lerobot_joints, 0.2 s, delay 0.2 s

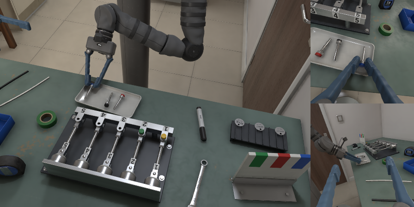R joints 8 65 -23 95 -49 78 -121, 451 -270 158, 16 98 -8, 99 -16 -2, 124. L joints 22 17 -66 124 25 -124 -68, 449 23 32, 73 3 -68, 9 -99 6, 14. Camera 1017 443 738, -61 -19 -77, -34 94 4
{"right_j1.pos": 7.8, "right_j2.pos": 64.9, "right_j3.pos": -23.1, "right_j4.pos": 94.7, "right_j5.pos": -48.6, "right_j6.pos": 78.4, "right_j7.pos": -121.4, "right_grip.pos": 100, "left_j1.pos": 21.5, "left_j2.pos": 16.5, "left_j3.pos": -66.1, "left_j4.pos": 123.8, "left_j5.pos": 25.0, "left_j6.pos": -123.6, "left_j7.pos": -67.6, "left_grip.pos": 11}

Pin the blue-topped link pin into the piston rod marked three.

{"right_j1.pos": 7.9, "right_j2.pos": 64.9, "right_j3.pos": -23.2, "right_j4.pos": 94.7, "right_j5.pos": -48.6, "right_j6.pos": 78.4, "right_j7.pos": -121.4, "right_grip.pos": 100, "left_j1.pos": 19.7, "left_j2.pos": 13.2, "left_j3.pos": -41.9, "left_j4.pos": 131.0, "left_j5.pos": 46.3, "left_j6.pos": -132.0, "left_j7.pos": -65.7, "left_grip.pos": 6}
